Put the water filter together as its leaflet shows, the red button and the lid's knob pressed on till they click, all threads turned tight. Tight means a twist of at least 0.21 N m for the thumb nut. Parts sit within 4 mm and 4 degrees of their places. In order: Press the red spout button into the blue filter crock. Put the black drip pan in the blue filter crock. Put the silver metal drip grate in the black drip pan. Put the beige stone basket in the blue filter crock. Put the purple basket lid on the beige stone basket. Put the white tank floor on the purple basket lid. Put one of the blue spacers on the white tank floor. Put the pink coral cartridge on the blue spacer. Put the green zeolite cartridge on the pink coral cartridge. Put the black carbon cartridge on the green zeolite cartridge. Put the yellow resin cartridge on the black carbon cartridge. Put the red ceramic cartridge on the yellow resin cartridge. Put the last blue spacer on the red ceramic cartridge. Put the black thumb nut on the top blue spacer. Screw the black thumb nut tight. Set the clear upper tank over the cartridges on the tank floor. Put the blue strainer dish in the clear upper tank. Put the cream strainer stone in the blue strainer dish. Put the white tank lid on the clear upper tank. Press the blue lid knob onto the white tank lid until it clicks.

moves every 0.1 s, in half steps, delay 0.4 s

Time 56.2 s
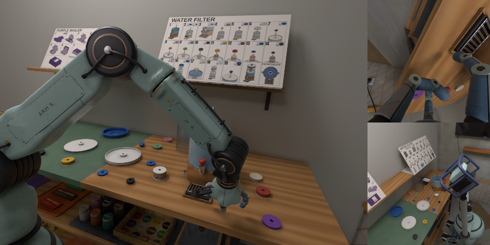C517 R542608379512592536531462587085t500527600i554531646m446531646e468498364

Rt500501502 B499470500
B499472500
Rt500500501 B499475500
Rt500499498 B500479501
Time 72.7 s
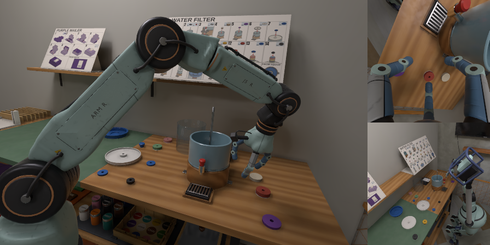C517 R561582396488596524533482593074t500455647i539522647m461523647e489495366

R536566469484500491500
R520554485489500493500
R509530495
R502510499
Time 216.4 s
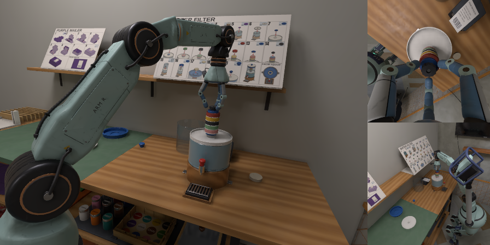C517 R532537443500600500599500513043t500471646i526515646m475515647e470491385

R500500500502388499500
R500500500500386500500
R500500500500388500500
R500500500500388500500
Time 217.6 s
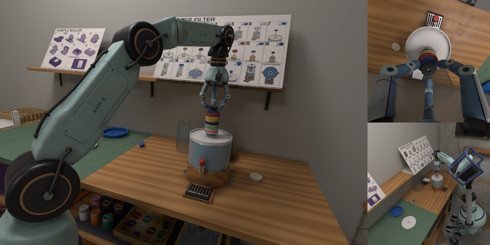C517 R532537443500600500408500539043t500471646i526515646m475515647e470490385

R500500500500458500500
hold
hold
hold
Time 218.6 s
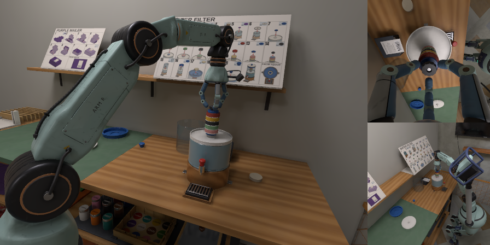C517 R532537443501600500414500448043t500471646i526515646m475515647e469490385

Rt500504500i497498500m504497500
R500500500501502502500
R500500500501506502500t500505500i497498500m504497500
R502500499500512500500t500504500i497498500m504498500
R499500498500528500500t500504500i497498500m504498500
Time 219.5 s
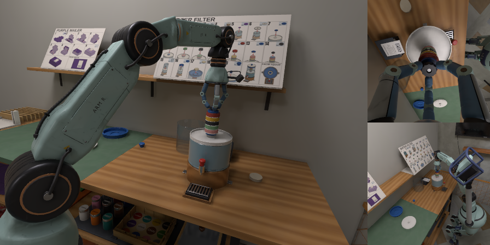C517 R532538443500600500409500459031t500477646i522512646m480511647e470490385

R500498500500612500500t500515493i483491491m517489490
R500498500500612500500t500516493i483491491m517489490
R497498499500614500500t500514494i483492492m515490491
R498498501498614501500i484493492
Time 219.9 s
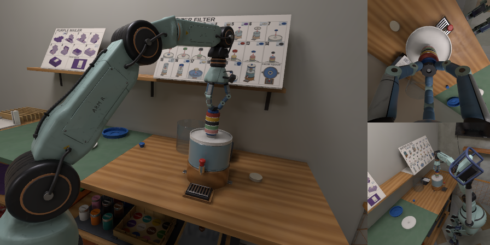C517 R532538443500600500404500528027t500478646i519510645m483511646e469490385

R498498501498614501500
R498498501499614498500t500513494i485494493m515490492
R498498501499614498500
R498498501500616500500
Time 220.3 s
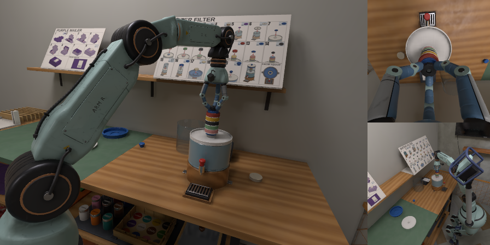C517 R533538443500600500458500591025t500479646i519509645m483511646e470490385

R498498501500612500500i486494494m514490492
R498498501500612500500t500512495i487495494
R498498501500614500500
R500498500498614501500m514491492
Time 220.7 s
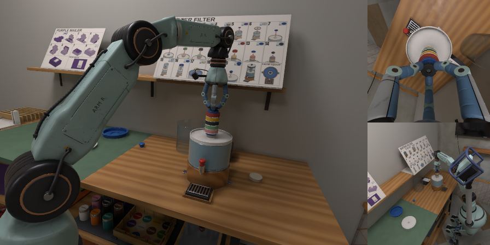C517 R533538443500600500543500590025t500479646i518510645m483510646e469490385

R500496500498614501500
R498498501499616498500
R498498501499614498500
R500496500500612500500t500511495i488495494
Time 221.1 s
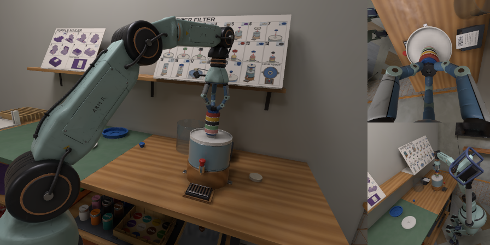C517 R532538443500600500596500527025t500479646i518510645m483511646e470490385

R500496500500614500500t500510495m512490493
R500498500499614498500
R500498500497616499500t500510496i488495495
R500496500500612500500
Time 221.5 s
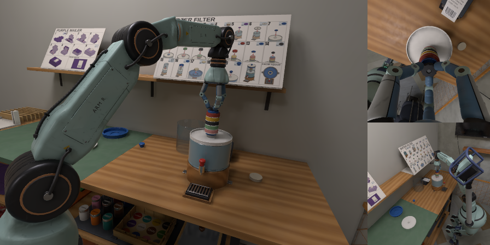C517 R532538443500600500582500443025t500480646i518510645m483511646e470490385

R500496500500614500500t500511495i487494494m514490492
R500496500497612499500
R500496500497606499500i488494494m513491493
R498496501500566500500
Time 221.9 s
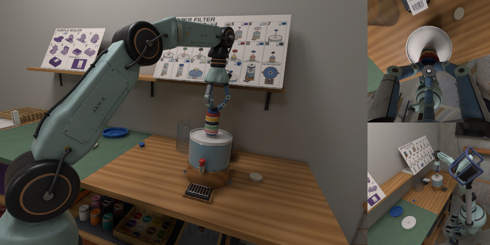C517 R532538443500600500509500400026t500479646i518511645m483511646e470490385

R498496501500524500500
R500496500500504500500t500508497i490496496m510492495
Rt500506498i492498497m508493496
Rt500505498i494498498m506494497
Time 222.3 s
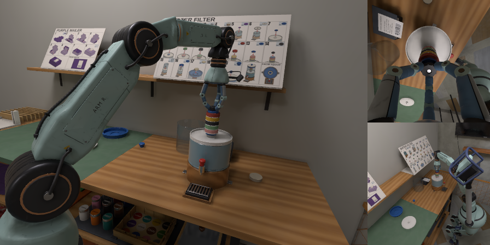C517 R532538443500600500442500419026t500480646i519510645m483511646e470490385

Rt500502499i498499499m502498499
R497498499500498500500t500499500i501500500m500501500
R497498499500494500500t500497500i503501500m498502500
R498498501500486500500t500496500i504502500m496502500
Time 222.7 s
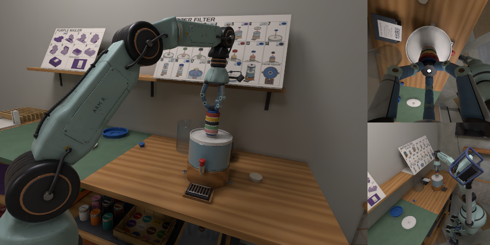C517 R533538443500600500440500420026t500479646i519511646m483511646e470490385

R500500500500472500500t500494500i506504500m493503500
R500502500500454500500i503503500
R500500500500424500500
R500500500502398499500
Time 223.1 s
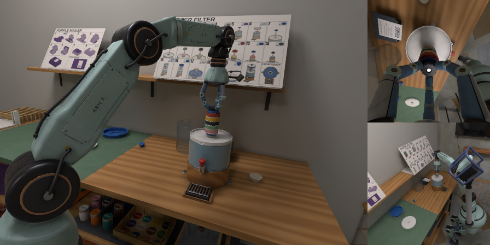C517 R532537443500600500445500417032t500476646i522512646m481513646e470490385

R500500500503390501500i501500501m499500500
R499500498501386502500
R500500500500386500500
R500500500500386500500
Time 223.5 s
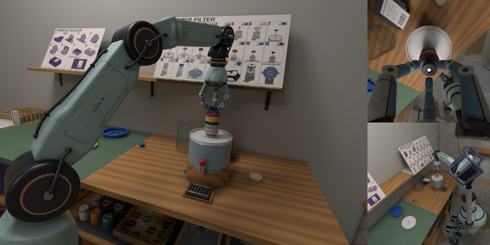C517 R532537443500600500497500400042t500471647i525515646m475515647e469490385

R500500500501386502500
R500500500501388502500
R500500500503388501500
R500500500503388501500
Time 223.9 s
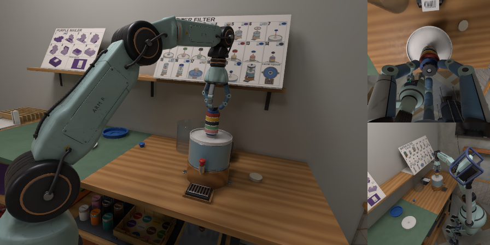C517 R532537443500600500575500433043t500471647i526515647m475515647e470490385

R500500500500388500500
R500500500500386500500
R500500500500388500500
R500500500501386502500
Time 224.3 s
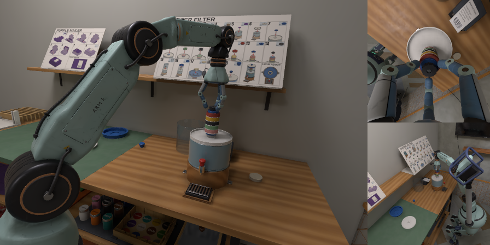C517 R532537443500600500599500514043t500471647i526515647m475515647e470490385

R500500500501386502500
R500500500502386499500
R500500500502386499500
R500500500500386500500
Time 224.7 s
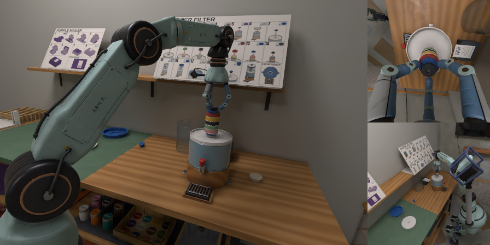C517 R532537443500600500554500584043t500471647i526515647m475515647e470490385

R500500500500388500500
R500500500501388502500
R500500500501386502500
R500500500500384500500
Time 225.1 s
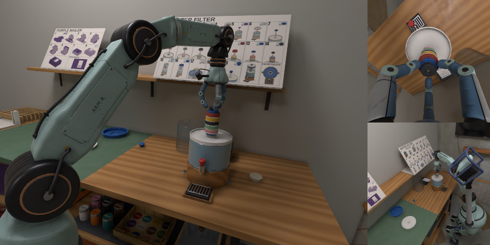C517 R532537443500600500470500595043t500471647i526515647m475515647e469490385

R500500500502388499500
R500500500502388499500
R500500500500386500500
R500500500500392500500
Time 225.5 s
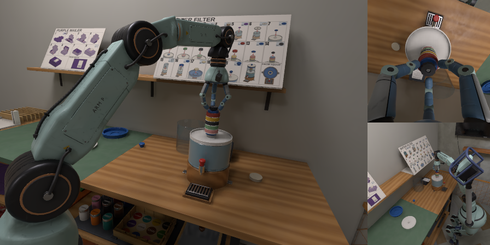C517 R532537443500600500408500538043t500471647i526515647m475515647e469490385

R500500500501434502500
R500500500500478500500
R500500500
R500500500500500500500
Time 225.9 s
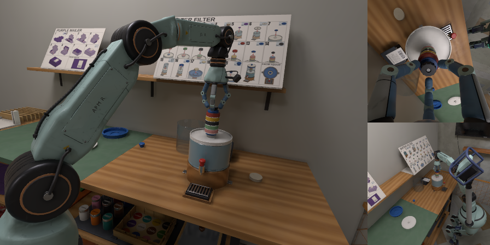C517 R532538443500600500410500457043t500471647i526515647m475515647e469490385

hold
R500500500t500506500i494497500m505497500
Rt500504499i495497498m504497499
R500500500500502500500t500515494i481489491m518489492
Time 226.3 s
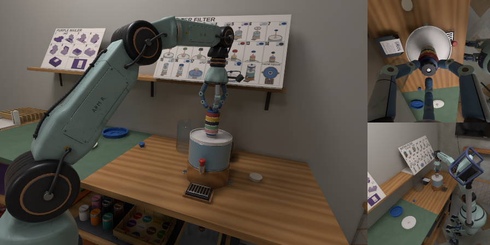C517 R532537443500600500414500448043t500471647i526515647m475515647e469490385

R500500500500506500500t500505500i495498500m504498500
R500500500500512500500t500497502i503502502m498501502
R500500500500528500500t500509496i487492494m513493494
R500502500500548500500t500523487i471483479m529483480
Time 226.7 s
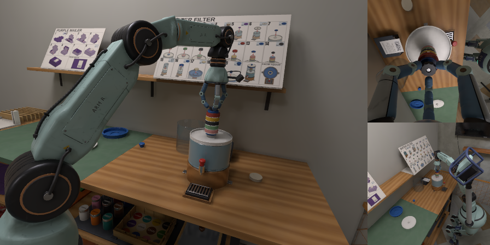C517 R532537443500600500414500449028t500477645i519511645m481511645e469490385

R500500500500576500500t500532479i463479468m536479468
R502500499500600500500t500530481i464480469m535480470
R501498497500610500500m534481472
R499498498497614499500t500528482i464480470
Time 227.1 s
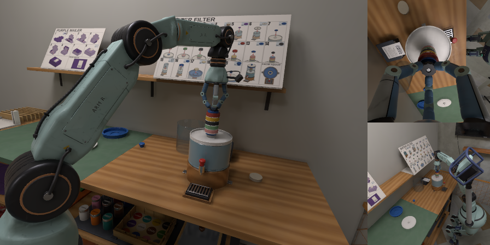C517 R532538443500600500405500469025t500479645i518510645m483510645e469490385

R499498498497616499500
R497498499500614500500
R497498499500612500500
R497496499498614501500
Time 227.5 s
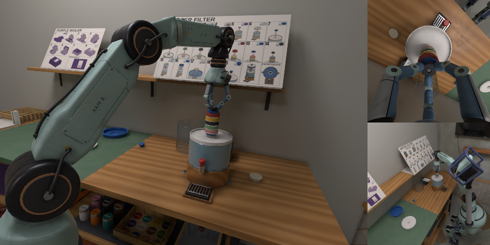C517 R533538443500600500412500547023t500480644i517510644m484509644e469490385

R497496499498616501500
R496498499499612498500
R496496499499612498500
R496496501500612500500
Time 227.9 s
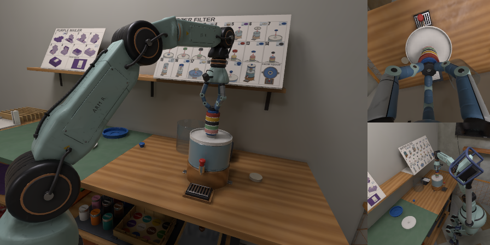C517 R533538443500600500480500598023t500480644i517510644m484509644e470490385

R496496501500614500500
R496496501498614501500
R496496501498612501500
R497496503500614500500
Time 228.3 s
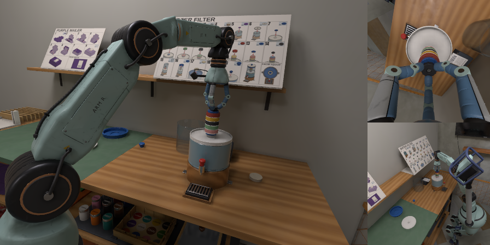C517 R533538443500600500562500579023t500480644i517510644m484509644e469490385

R497496503499616498500
R497496503499616498500
R497496505500614500500
R500496506500610500500
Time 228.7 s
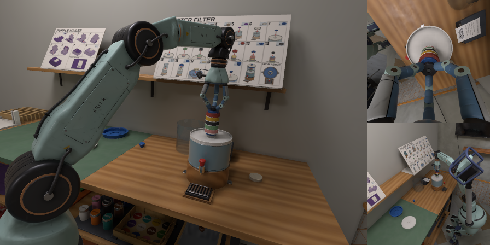C517 R533538442500600500600500505023t500480644i518509644m485510644e470490385

R502496506500584500500t500528483i459485470m528476474
R501496504500558500500i459488470m527472473
R501496502499542498500i459492471m525469472
R500496500499538498500i459494471m524467472
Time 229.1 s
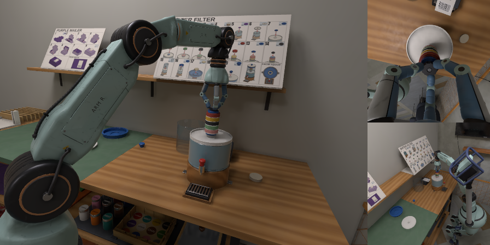C517 R532538442500600500570500429024t500481644i521504644m489515644e469490385

R500496500500538500500t501526484i458496471m522465472
R500500500500500500500t501526484i458498471m521463471
Rt501526484i457500472m520461471
Rt501526484m521460470
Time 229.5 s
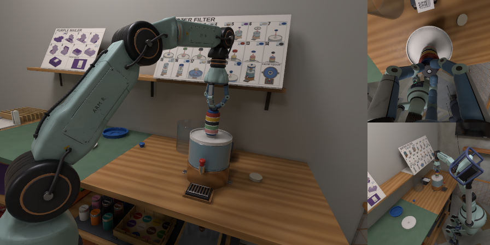C517 R532538443500600500539500408023t500482643i520499643m492519643e470490385

Rt501526484i457501472m521460470
Rt501526484m520459470
Rt502526484i457502472m520458470
R499500498500506500500t502526484i456503472m519457469
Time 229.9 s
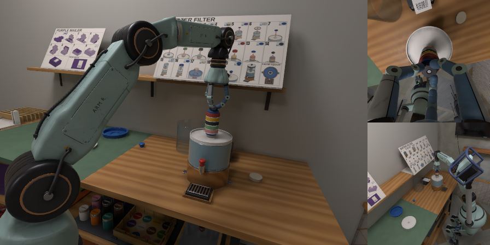C517 R532538443500600500540500408023t500482643i519500643m491518643e470490385

R499500498500510500500t502526484i456505472m519456469
R499500498500510500500t502526484
Rt502526484i456506472
Rt502526484i455506471
Rt502526484
Rt502526484
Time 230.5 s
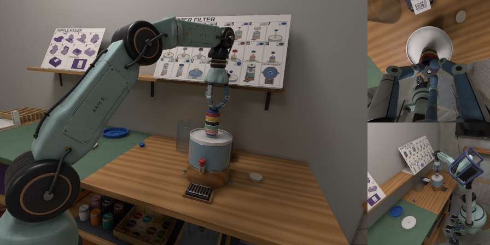C517 R532538443500600500536501407023t500482643i519500643m491519643e470490385

Rt502526484
Rt502525485i456504471m519458469
Rt501513494i473497486m517476484
Rt500499500i500500501m500500501
Rt500498500i502501500m498501500
Rt500497500i503503500m496502500
Rt500491501i507508501m488503501
R500500500t500488502i509510502m485504502
Rt500492502i505514502m486497503
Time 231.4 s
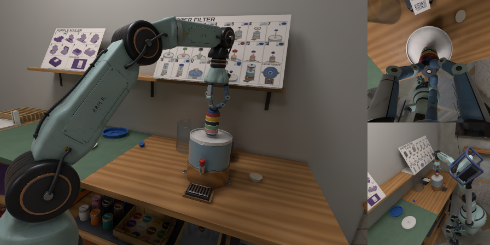C517 R532538443500600500536501407026t500480644i522499644m492519644e469490385

Ri501510502m491495502
Rm496495501
Rm498497500
Ri499501500
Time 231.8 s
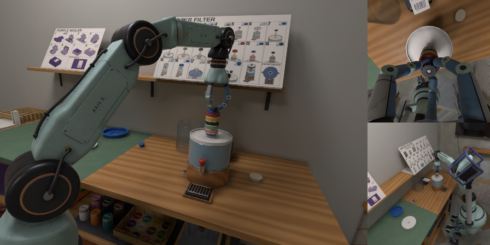C517 R532538443500600500535500406045t500469645i529507645m479523645e469490385

hold
R500492500
R500480500
R500474500
